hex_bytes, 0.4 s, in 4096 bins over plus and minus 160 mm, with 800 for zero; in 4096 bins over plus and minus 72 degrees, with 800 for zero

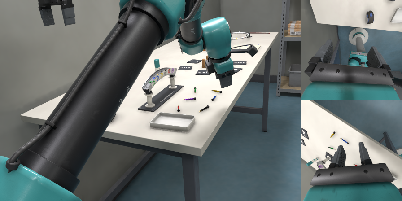R 218 309 920, 22 89 41, 13 39 -91, 38. L -309 68 951, 0 100 0, 83 0 -55, 94. Camera 415, -4 37 93, 99 10 0

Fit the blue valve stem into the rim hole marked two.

72965AA678798954769897FF7FF800800800800000
